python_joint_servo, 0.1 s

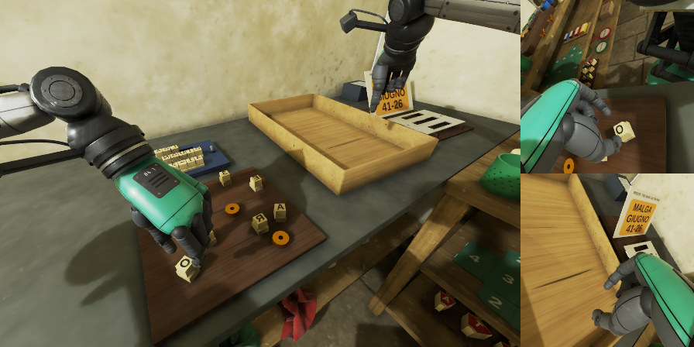R joints 136 21 -110 41 87 -73 43, 792 -257 162, -1 -2 -100, 92 -40 0, 20, tips 16 22 124, 15 71 126, 7 43 74, -10 41 66, -22 39 60. L joints 132 63 -99 118 134 -75 -61, 422 127 67, 0 1 -100, 39 92 1, 19, tips 15 -23 124, 15 -71 126, 7 -43 74, -10 -40 66, -21 -39 59. Torso joints 77. Base. Head 3 14. Camera 262 5 326, 81 5 -59, 5 -100 -2
right.servo_j([2.366, 0.363, -1.912, 0.709, 1.519, -1.274, 0.747])
right.gripper.move(0.020)
right.move_thumb(0.016, 0.022, 0.124)
right.move_index(0.015, 0.071, 0.126)
right.move_middle(0.007, 0.043, 0.074)
right.move_ring(-0.010, 0.041, 0.066)
right.move_little(-0.022, 0.039, 0.060)
left.servo_j([2.302, 1.095, -1.727, 2.065, 2.339, -1.305, -1.069])
left.gripper.move(0.019)
left.move_thumb(0.015, -0.023, 0.124)
left.move_index(0.015, -0.071, 0.126)
left.move_middle(0.007, -0.043, 0.074)
left.move_ring(-0.010, -0.040, 0.066)
left.move_little(-0.021, -0.039, 0.059)
torso.move(0.077)
base.move(0.000, 0.000, 0.000)
head.move(0.050, 0.248)

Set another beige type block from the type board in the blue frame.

right.move_little(-0.021, 0.039, 0.060)
left.servo_j([2.298, 1.101, -1.727, 2.063, 2.341, -1.307, -1.079])
left.move_little(-0.021, -0.039, 0.060)
